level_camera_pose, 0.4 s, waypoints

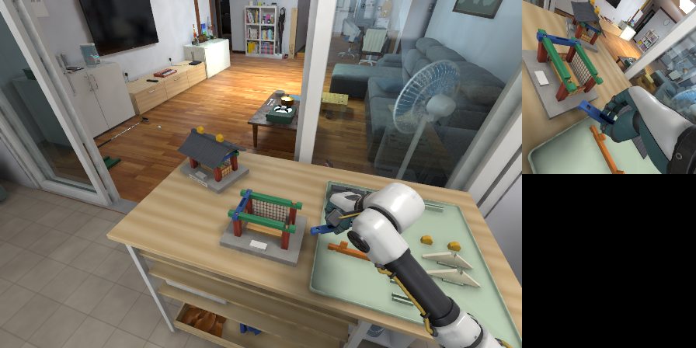R 196 488 426, -2 99 10, -24 -11 97, 11, tips 15 33 124, 23 60 126, 6 59 125, -10 42 56, -22 41 51. Base. Camera 630, 0 60 80, 100 -1 0
R549622357498599510476489597011t500500500i500500500m500500500r500500500l500500500 B500500500

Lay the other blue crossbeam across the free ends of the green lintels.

R541620362491599515449483584000t502514496i499492497m500493497r500502500
